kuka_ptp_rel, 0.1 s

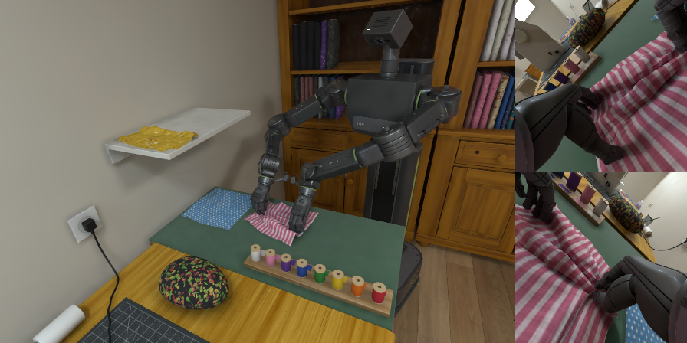R joints 51 45 -71 88 42 -47 37, 589 -205 12, 2 1 -100, 97 25 2, 0, tips 13 35 102, 18 42 105, 2 42 105, -10 36 101, -23 40 92. L joints 81 -1 -119 74 47 -67 109, 555 -51 11, 1 0 -100, -98 -22 -1, 74, tips 13 4 103, 17 -83 103, 4 -81 104, -11 -77 102, -23 -77 91. Torso joints 671. Base. Camera 1197 505 673, -58 -68 -45, -73 68 -9

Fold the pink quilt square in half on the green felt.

L: GRIP(73.8)
L: SET_thumb({thumb_x -0.4, thumb_y -7.3, thumb_z 3.1})
L: SET_index({index_x 0.6, index_y 1.7, index_z 0.4})
L: SET_middle({middle_x 0.3, middle_y -1.4, middle_z 0.2})
L: SET_ring({ring_x 0.1, ring_y 2.3, ring_z 0.1})
L: SET_little({little_x 0.2, little_y 2.9, little_z 0.8})
